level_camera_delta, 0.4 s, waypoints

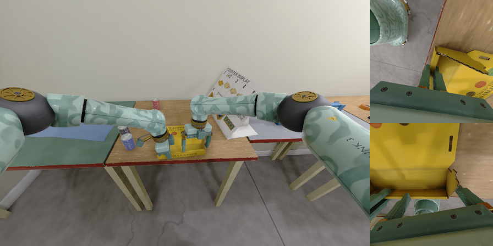R 52 461 381, -5 99 -16, 95 10 29, 109. L -74 478 348, 17 99 2, -12 0 99, 9. Base. Camera 1363, 0 64 77, 100 0 0

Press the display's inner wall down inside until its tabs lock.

R501515499501501495501 L502497500500500500511 B500500500
